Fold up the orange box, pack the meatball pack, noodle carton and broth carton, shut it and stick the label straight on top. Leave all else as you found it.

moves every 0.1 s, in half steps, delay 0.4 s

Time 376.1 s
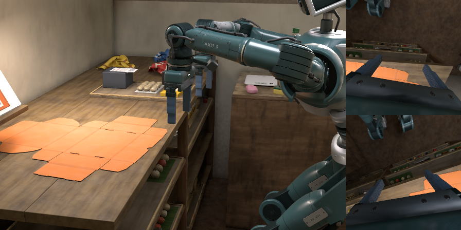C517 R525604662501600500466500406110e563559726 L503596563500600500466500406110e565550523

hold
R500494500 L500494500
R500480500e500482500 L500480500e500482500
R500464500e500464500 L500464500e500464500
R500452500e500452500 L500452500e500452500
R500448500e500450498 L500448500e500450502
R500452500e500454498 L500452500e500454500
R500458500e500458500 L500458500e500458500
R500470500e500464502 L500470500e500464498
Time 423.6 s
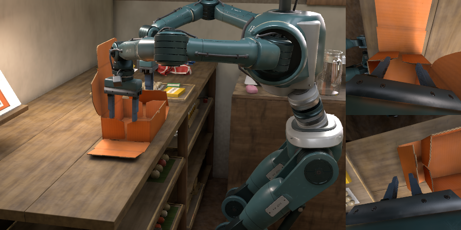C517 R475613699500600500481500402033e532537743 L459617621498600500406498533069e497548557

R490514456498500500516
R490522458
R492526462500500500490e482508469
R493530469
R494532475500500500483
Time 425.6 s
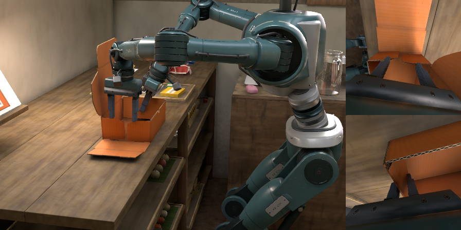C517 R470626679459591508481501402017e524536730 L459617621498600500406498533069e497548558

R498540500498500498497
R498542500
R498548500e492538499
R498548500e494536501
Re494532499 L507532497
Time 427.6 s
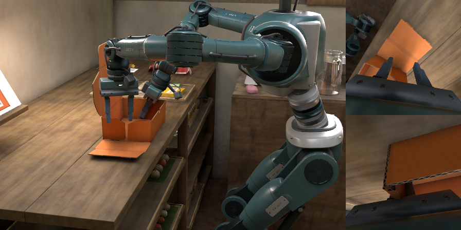C517 R470632680457590508482500402009e524543732 L458612599500600500406500467051e505546542

L476550444500424500500
L478558458500444500500
L484566469500464500500
L492562485500482500500
L496550497
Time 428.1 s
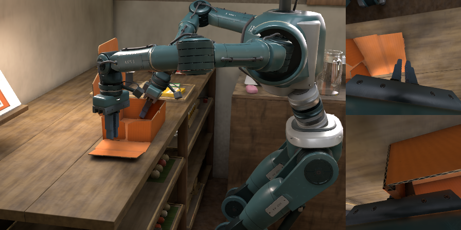C517 R470632680457590508482500402009e524543732 L454619580500600500454500411006e511549534

L498528502
hold
L498502500
hold
hold
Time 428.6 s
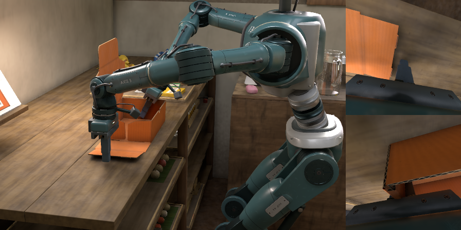C517 R470632680457590508482500402009e524543732 L451634574500600500483500401000e510555535

L501504504
L505504509
L506504515
L503500521
L502482527
L502462527e497480504
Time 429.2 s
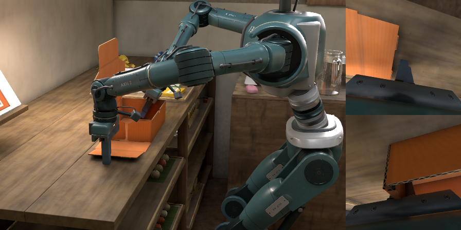C517 R470632680457590508482500402009e524543732 L452635574500600500482500402000e510555535

L502454527e497474506
L503458533
L506466541
R496518499 L508472552
L511482564
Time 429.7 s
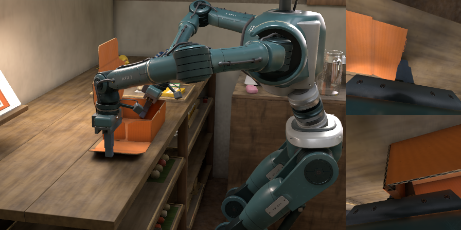C517 R470632680457590508482500402009e524543732 L453630579500600499483499402000e510554536

L512490569502500498512
L508482556
L505468537502500498521
L503464533
L505468537500502500517
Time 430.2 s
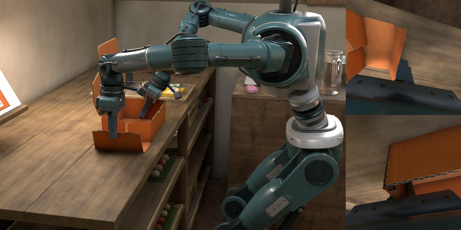C517 R470632680457590508482500402009e524543732 L455621591499600499483499402000e507549539

L506476541
L506482543500500500516e486484524
L505490547e486486526
L505498547502500500516e486490526
L505508545
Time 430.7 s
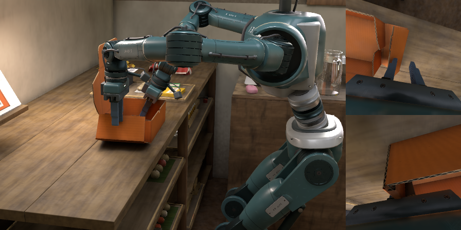C517 R470632680457590508482500402009e524543732 L457612601500600499482499402037e504546544

L506512543500500498517
L506522541
L505526537500500500490
L503530531
L502532525500500500482
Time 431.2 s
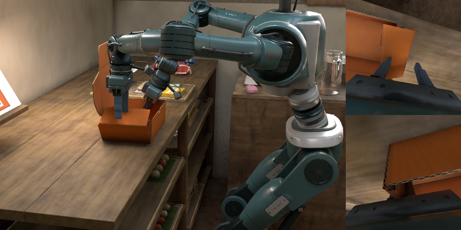C517 R470632680457590508482500402009e524543732 L459611613499600500483500402066e501543551

L502536516
L499538510500500500487
L497538504501500504500
L494544497502500512485
L491536493503500523500
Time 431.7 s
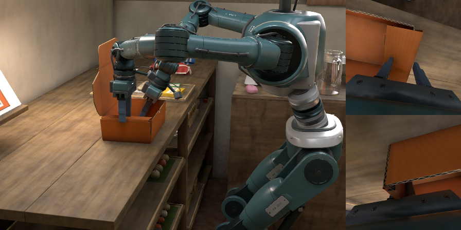C517 R470632680457590508482500402009e524543732 L461617621499600500483500401053e497546557

L489524490503500533492e512496474
L489514492505500537500e515490470
L486512488505500537494
L486510486505500537500
L486510488505498535487
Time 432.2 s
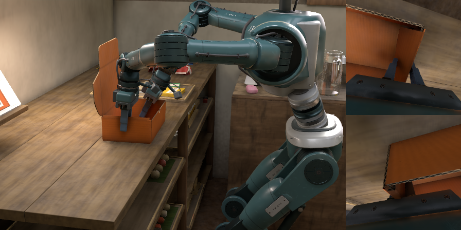C517 R470632680457590508482500402009e524543732 L460626622488599502483500402028e497549557

L488518488503498523500
L490528488
L491536493
L493542493
L495542493
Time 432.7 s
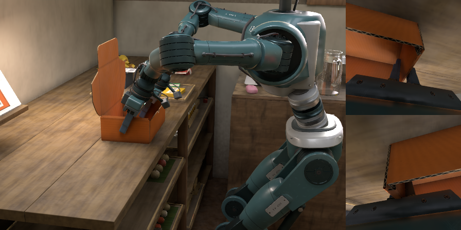C517 R470632680457590508481500402009e524543731 L459627621457590508482500402013e500549550

L495542493
L497542493e495512509
L497548493
L497546493
L495542491
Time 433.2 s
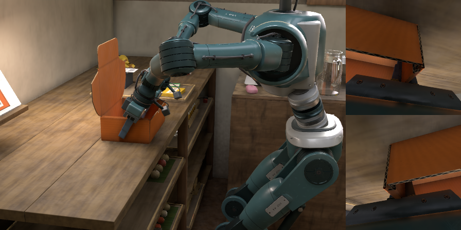C517 R470632680457590508481500402009e524543731 L458631620454589509482500402009e500552549

L495542493
hold
hold
R498502498499500504525 L492514497499498504524
R499482494 L492486501
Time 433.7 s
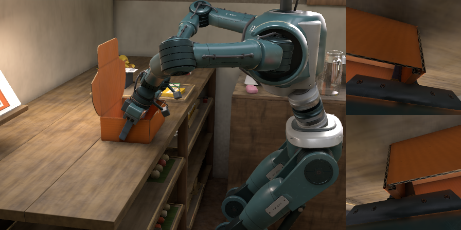C517 R470632680457590508481500402009e523543731 L459632620456590509482501402010e500552550

R503456492e508468501 L496456499
R510432498500500500500 L505430497500500502516
R527412510497500479500 L520412489496500483500
R541404526496496461500 L527402484493506465500e516444490
R541426563499474464500 L517414480492530471500e521456481
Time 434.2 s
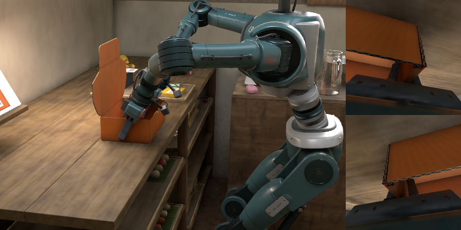C517 R470630679457590508481500402024e524542732 L458630620457590508482500402025e500552550

R537456601506452477540 L502430474496556485500e530478464
R532480622508446485540 L487446468499572494500e533496456
R529488628508448487540 L479450466500578498500e528502464
R527492629508448487540 L475450464502580500500
R525492629510448487540 L477450464502580502500
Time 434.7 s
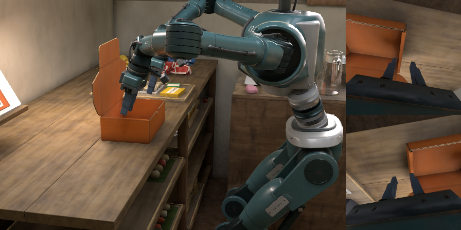C517 R478610688476597503494502400034e532531740 L462608617473596509468500405036e504541545

R517492628510448487540e558514543 L475452462502580502500
R505494630510446487538 L475452464502582502500
R488496632512446486500 L473454468502582502500
R474500630517446484500 L471458477502578502500
R465500626517446484500e475506488 L458460496500562502500e464484549
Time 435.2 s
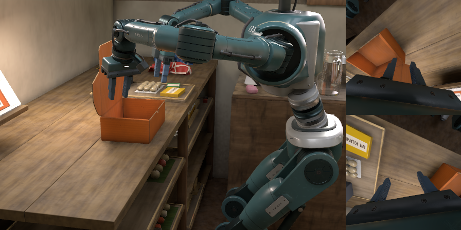C517 R486606722487599501541507409076e552534761 L456594607486596525414501449036e511541536

R461500626517446484500e465506480 L443462516500546500500e455478570
R459500625517446484500e455510475 L439470539500524500500
R459504623517446484500e448518470 L444486548500508500500
R465518608514454488500 L464496535
R475530583511468492500 L486498512
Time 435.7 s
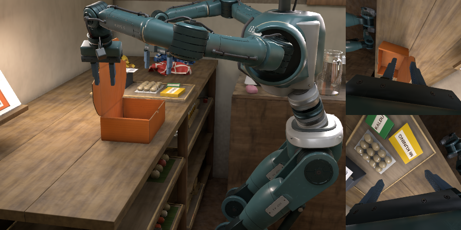C517 R481605756499600508580506441110e556538765 L447582602503595531401500512036e507541541

R485524546509482497500
hold
hold
R498500500
hold
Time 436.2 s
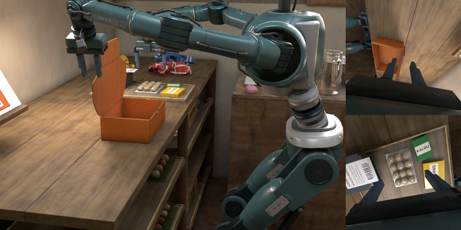C517 R474609784505598519597499476110e545544758 L437578610506595530402500519036e499538557

hold
hold
L500498500
hold
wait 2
R492508474477498505500
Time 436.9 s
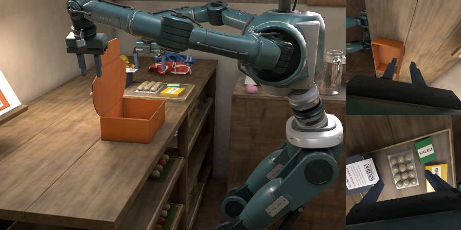C517 R473609784504598520597500478110e544545758 L437578610506595531402500519036e499538557

R485522455458498508500
R489556466469498505500
R494584483488500502500
R499590496e489540494
R500578500e489534492
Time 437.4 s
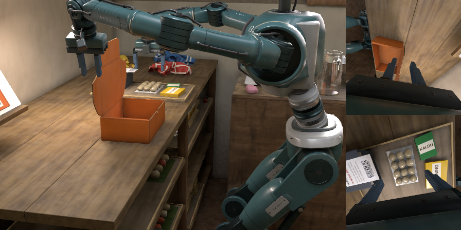C517 R472610781502599510598500478110e544546758 L437578609505595531402500519036e499538557

R500558500e491526493
R498540500
R498520500
R500510500500500502460
R500512500500500502460
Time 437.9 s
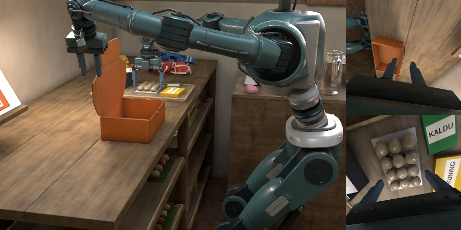C517 R471630777501600500598500478110e541556756 L437578610506595530402500519036e499538557

R498512500500500502460
R496512501500498502490
R496512501500498502490
R498512500500500502490
hold
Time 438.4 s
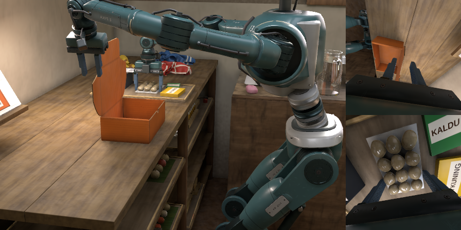C517 R471633777501600500598499478100e540559756 L437578609505595531402499519036e499538557

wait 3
R498494500
R500470500
R500424500
R503384496
R512382475e528432516
R522402449e539432520
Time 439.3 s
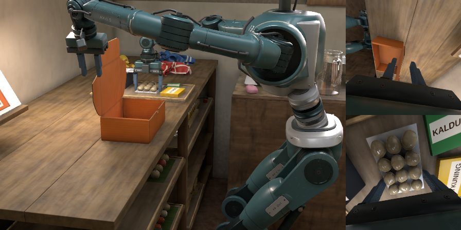C517 R471633777501600500598499478100e540558756 L437578609505595531402500519036e499538557

R535442416502498498500
R545480391
R550500380
R549502378
R539500374500500498500e501482496
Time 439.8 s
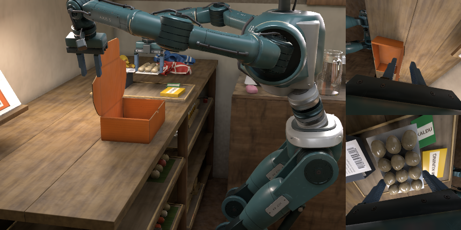C517 R473609772500600500598500478100e547544760 L437578610506595531402500519036e499538557

R525502374e479478481
R503502371502498498500e455480465
R485504372e437486450
R475502371e428488439
R473502373e426492428
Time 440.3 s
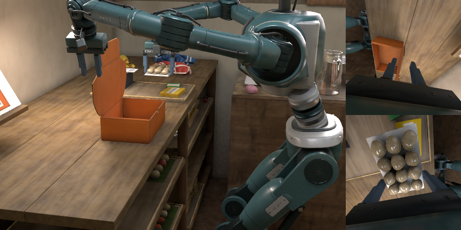C517 R484606742500600502598500479100e555539764 L437578610506595531402500519036e499538557

R470502374502498500500e431494423
R470502374e432496413
R472502376e437500408
R470502376500500500500e444504403
R470502374e449508395
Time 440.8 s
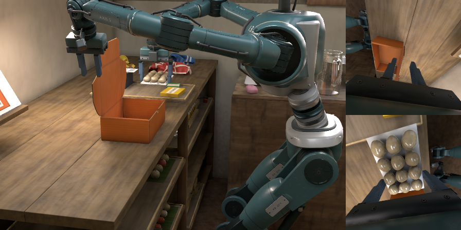C517 R481607708501600503598500480100e539535751 L437578610506595530402500519036e499538557

R470502374502500500500
R470504376
R472508378502498500500
R475516399e484528392
R477520422e493526410
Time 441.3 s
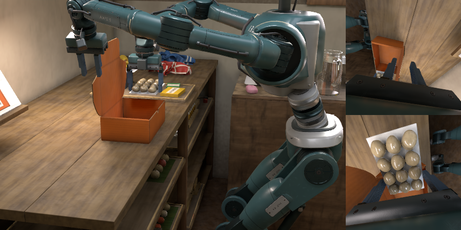C517 R472608674501600504598499480100e523536725 L437578610505595530402500519036e499538557

R486514457
R494504487
hold
hold
hold
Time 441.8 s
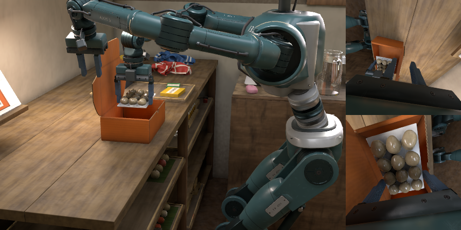C517 R466611645502600505598499481100e516543696 L437578609506595530402500519036e499538557

hold
hold
R500498502
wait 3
R500532500
R500564498
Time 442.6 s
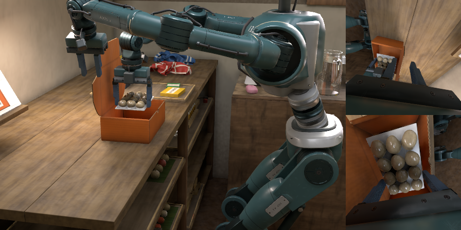C517 R465612644501600505598500481100e516544694 L437578610506595531402500519036e499538557

R501578496
R499568496
R499558496e502530488
R498548498e502522488
R500534498
R500522498
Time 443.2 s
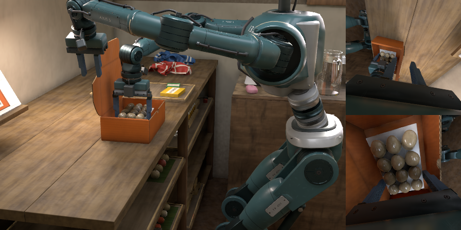C517 R465624643501600505598500481100e515550693 L437578610506595530402500519036e499538557

R500512500
hold
R500504500502502500500
hold
hold
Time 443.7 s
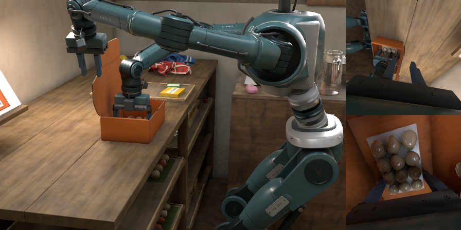C517 R465634643501600505598500481100e515557690 L437578610505595531402500519036e499538557

R500500500500500500500
hold
hold
hold
R500500500500500500510
hold
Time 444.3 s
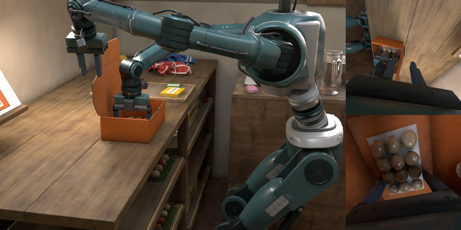C517 R465635643501600504598499481100e515557691 L437578610506595531402500519036e499538557

hold
hold
R500498500
R500484500502500500500
R502464502
R510434526500500500500
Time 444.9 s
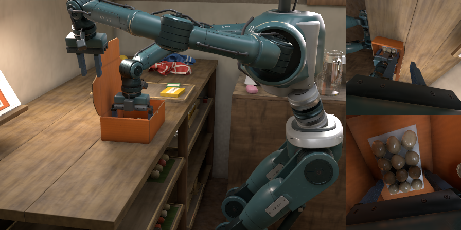C517 R465635643501600504598499481110e515557691 L437578610506595531402500519036e499538557

R518412557496500501500e503428587
R522404582492500501500e514420611
R528412593492502501500
R535436604
R537462615498502500500
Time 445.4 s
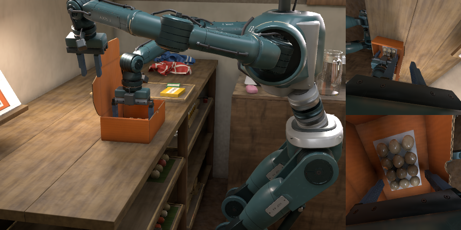C517 R465627644501600505598500481110e515552694 L437578609506595531402500519036e499538557

R540482623e550474611
R541490628500504498500e557478604
R543494628
R543498628500504498500
R541498628e576502588
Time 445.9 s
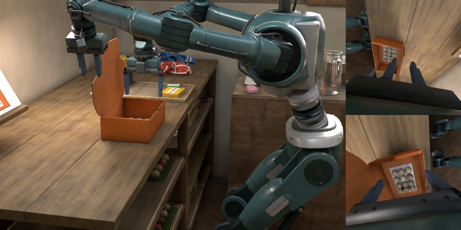C517 R473608670499600500598501480110e522537725 L437578610506595531402500519036e499538557

R540496625e577502576
R540496625502504500500e582508571
R536498625e582516563
R531498628500504498500e577518552
R527498627500506498500e574518544
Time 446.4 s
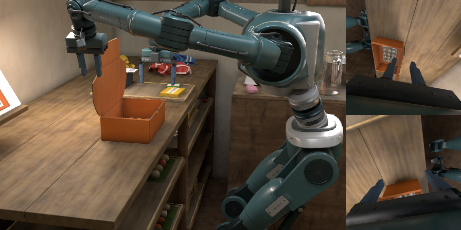C517 R484606703500600499597500477110e540534752 L437578610506595531402500519036e499538557

R525500629e566518534
R523500629502506500500e559518527
R519514612
R515528587500504500500
R509526550
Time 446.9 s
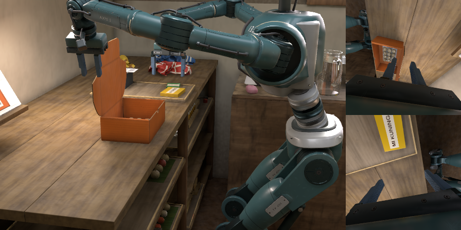C517 R494605737500600499596500474110e562538768 L437578610506595531402500519036e499538557

R503512519
R500502502502500500500
hold
R498502500500500500486
R498532502
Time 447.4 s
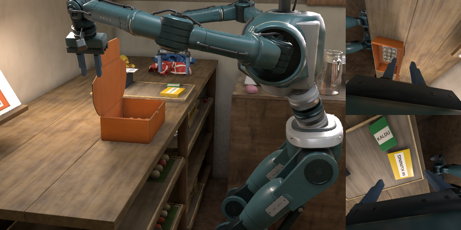C517 R499610763500600499596499470110e573544773 L437578610506595531402500519036e499538557

R495572503500502500500
R497590504
R498582502e484520498
R498562502e483510495
R498544502
